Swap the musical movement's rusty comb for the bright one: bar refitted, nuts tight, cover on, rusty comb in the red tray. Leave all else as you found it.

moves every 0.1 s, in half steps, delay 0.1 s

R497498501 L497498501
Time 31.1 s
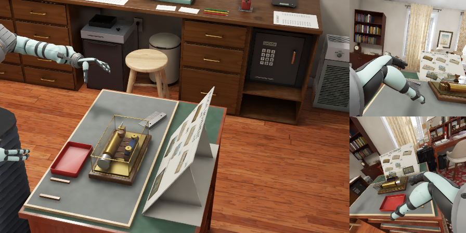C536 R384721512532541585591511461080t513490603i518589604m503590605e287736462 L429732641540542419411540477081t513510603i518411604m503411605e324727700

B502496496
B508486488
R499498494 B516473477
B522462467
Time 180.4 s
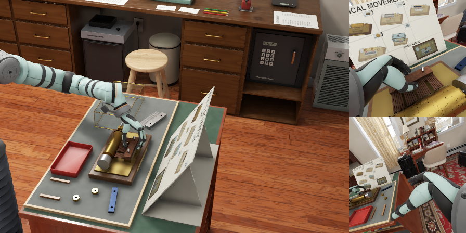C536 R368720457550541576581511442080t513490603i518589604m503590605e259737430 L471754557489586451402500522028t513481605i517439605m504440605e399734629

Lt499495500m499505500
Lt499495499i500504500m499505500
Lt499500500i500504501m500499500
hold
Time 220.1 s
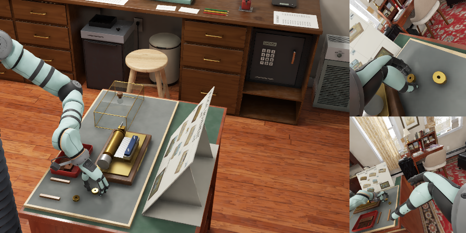C536 R368704457550541576580510441080t513490603i518589604m503590605e252699423 L443767513500600500407500537033t513483605i518438605m503438605e409722593

hold
hold
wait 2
L499502497
hold
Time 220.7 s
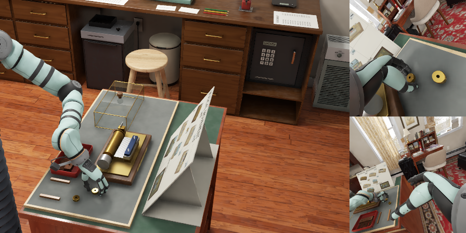C536 R368704457550541576580510441080t513490603i518589604m503590605e252699423 L443767513500600500407500537033t513483605i518438605m503438605e409722593

L498502499
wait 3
Lt500494500i500505500m500505500
hold
Lm500505500
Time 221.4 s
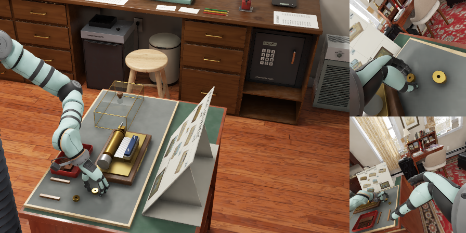C536 R368704457550541576580510441080t513490603i518589604m503590605e252699423 L444767513500600500407500537029t513481605i518440605m503440605e409722593

Lt500495500i500505500m500505500
Lt500496500i500505500m500505500
Lt500496500i500505500m500505500
Lt499500500i500501500m500505500
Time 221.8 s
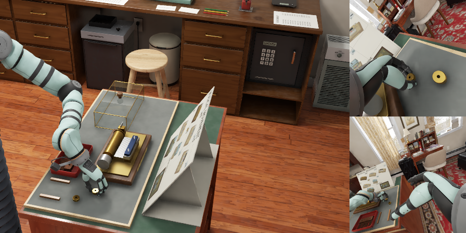C536 R368704457550541576580510441080t513490603i518589604m503590605e252699423 L443767513500600500407500537019t513476605i518444605m503445605e409722593

Lt500496498i499502499m500501499
Lt500491497i499505498m501501498
Lt501486496i499507498m501502498
L497498498i500507498
L497492498m500504499
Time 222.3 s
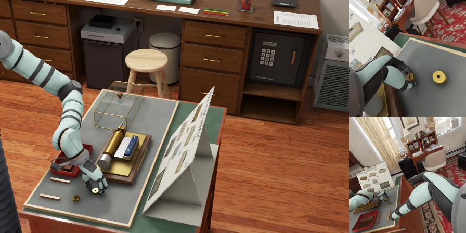C536 R368704457550541576580510441080t513490603i518589604m503590605e252699423 L444767513500600500407500537016t513475604i518446605m504446605e409722593

L498486499t501489497i500508498
L498480499
L498474499e513480523
L497466498
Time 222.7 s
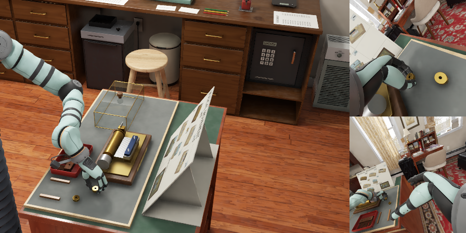C536 R368704457550541576580510441080t513490603i518589604m503590605e252699423 L444764513500600500407500537016t513474604i518446605m503446605e410722593

L497470498
hold
hold
hold
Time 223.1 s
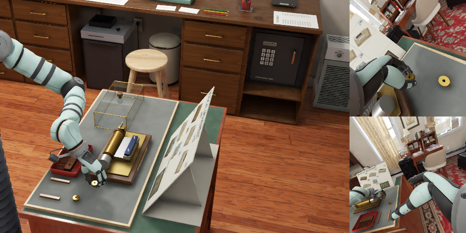C536 R368704457550541576580510441080t513490603i518589604m503590605e252699423 L443759513500600500407500537016t513474604i518446605m503446605e412719593

L498492499500466500500
L500478500500432500500
L504464508500422500500
L508452520501420498500
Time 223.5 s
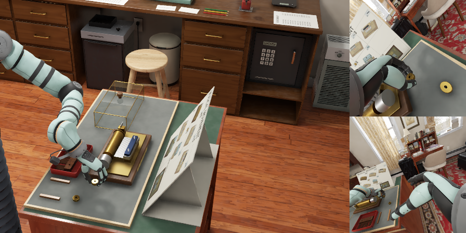C536 R368704457550541576580510441080t513490603i518589604m503590605e252699423 L444756514499600499401499513016t513474604i518446605m503446605e410722587

L519446537501420498500
L531446550501422498500e419556417
L541456568501422498500e408546397
L539472586504422501500e444512419
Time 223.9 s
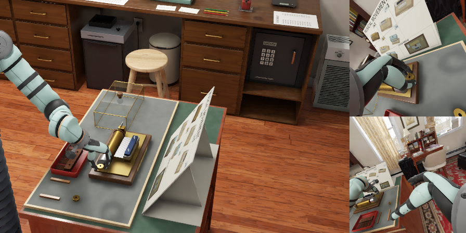C536 R368704456550541576580510441080t513490603i518589604m503590605e252699423 L448746520500600498408499462016t513474604i518446605m503446605e397732569

L542482591506428499500e492488458
L547488592506434499500e522478488
L550494594504442498500e539476507
L550498591504452498500e545478518
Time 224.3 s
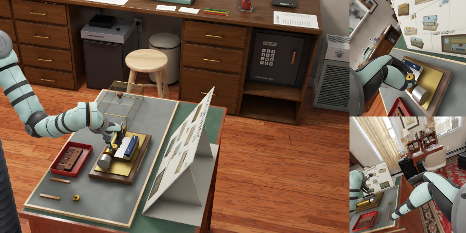C536 R368704456550541576580510441080t513490603i518589604m503590605e252699423 L459739541499600498447498415016t513474604i518446605m503446605e390731553

L544504585504462498500e546480528
L539510574502470497500
L530516556501480498500
L519520539501488498500
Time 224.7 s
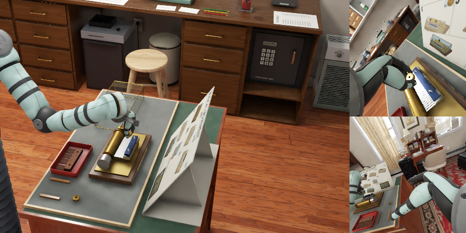C536 R368704457550541576580510441080t513490603i518589604m503590605e252699423 L470740559499600499475499403016t513474604i518446605m503446605e397726554

L508522520501494498500
L500520507
L497512501
hold
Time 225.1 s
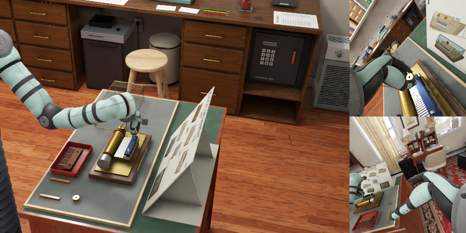C536 R368704457550541576580510441080t513490603i518589604m503590605e252699423 L473745565500600500481500402016t513474604i518446605m503446605e399726558

hold
L497502498
L495506497499498497500
L495506497
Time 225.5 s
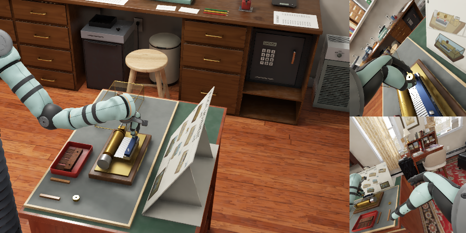C536 R368704457550541576580510441080t513490603i518589604m503590605e252699423 L473746565500600500481500402016t513474604i518446605m503446605e399727559

L497506498500500500500
L497506501t502489497
L496508499
L497510498
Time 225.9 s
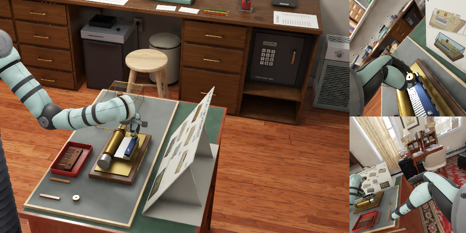C536 R368704457550541576580510441080t513490603i518589604m503590605e252699423 L473747565500600500481500402016t513474604i518446605m503446605e399727559

L497510498
hold
L497502498
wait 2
L497502498500516500500
